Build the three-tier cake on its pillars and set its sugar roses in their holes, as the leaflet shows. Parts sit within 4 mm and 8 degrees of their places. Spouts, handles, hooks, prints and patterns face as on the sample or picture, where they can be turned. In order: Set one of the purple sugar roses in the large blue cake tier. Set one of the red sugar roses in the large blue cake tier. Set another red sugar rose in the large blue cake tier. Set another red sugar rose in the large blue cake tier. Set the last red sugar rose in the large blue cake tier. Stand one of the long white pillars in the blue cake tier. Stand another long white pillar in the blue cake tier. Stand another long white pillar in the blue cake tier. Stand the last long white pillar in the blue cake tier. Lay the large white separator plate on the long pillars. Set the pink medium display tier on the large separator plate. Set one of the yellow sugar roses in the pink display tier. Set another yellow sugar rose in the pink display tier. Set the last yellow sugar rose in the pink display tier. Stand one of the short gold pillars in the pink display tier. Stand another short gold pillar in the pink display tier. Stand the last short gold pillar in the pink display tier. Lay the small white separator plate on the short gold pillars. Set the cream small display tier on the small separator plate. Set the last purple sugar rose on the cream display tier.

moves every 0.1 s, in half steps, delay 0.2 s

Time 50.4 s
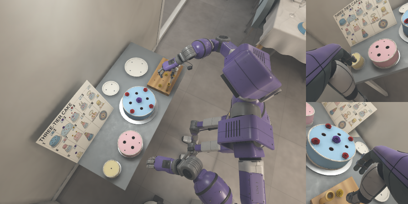C564 R546743418499600500401499489054t514512624i524581625m506581626r490540566e630709460 L529730275500600500598500479096t515512623i521394624m504394625r487393622e608685218

R521536508e519476505
R503524503e508504500
hold
R500500500
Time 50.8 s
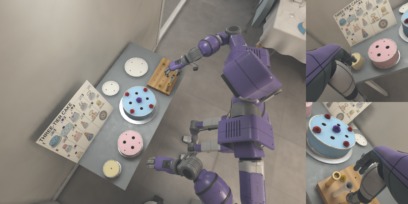C564 R555750422500600500400500494054t514512624i524581625m506581626r490540566e642694464 L529730275500600500598500480096t515512623i521394624m504394625r487393622e608685218

hold
hold
Re510526492
Re516556479
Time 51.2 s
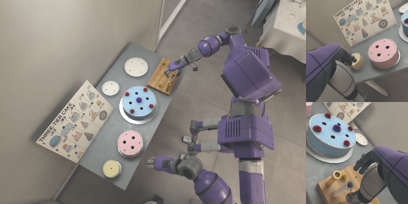C564 R555749422500600500400500494054t514512624i524581625m506581626r490540566e642695464 L529730275500600500598500479096t515512623i521394624m504394625r487393622e608685218

Re517574469
Re514580462
Re510582455
Re505580450
